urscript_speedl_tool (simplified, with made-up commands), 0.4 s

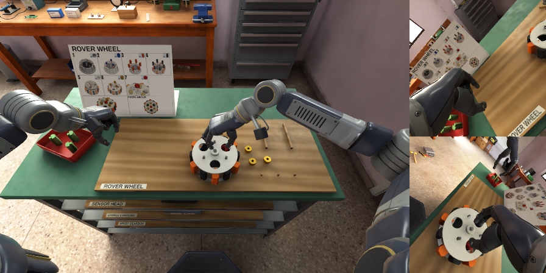R 50 513 364, 0 100 0, -100 0 4, 38, tips 15 20 124, 24 73 126, 6 73 125, -10 40 66, -22 39 59. L -294 465 366, 0 100 0, -26 0 -96, 23, tips 15 -20 125, 15 -73 126, 7 -44 74, -10 -40 66, -21 -39 60. Base. Head 0 52. Camera 638, 0 79 61, 100 0 0

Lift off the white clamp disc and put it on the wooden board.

right: speedl(in_tool([0.002, 0.035, 0.000, 0.00, 0.01, -0.07]), a=5)
right: rq_move(154)
right: set_thumb([0.000, 0.000, 0.000])
right: set_index([0.000, 0.000, 0.000])
right: set_middle([0.000, 0.000, 0.000])
right: set_ring([0.000, 0.000, 0.000])
right: set_little([0.000, 0.000, 0.000])
left: speedl(in_tool([-0.001, 0.000, 0.000, 0.00, 0.00, 0.00]), a=5)
left: rq_move(193)
left: set_thumb([0.000, 0.000, 0.000])
left: set_index([0.000, 0.000, 0.000])
left: set_middle([0.000, 0.000, 0.000])
left: set_ring([0.000, 0.000, 0.000])
left: set_little([0.000, 0.000, 0.000])
set_base([0.000, 0.000, 0.000])
set_head([0.00, 0.00])
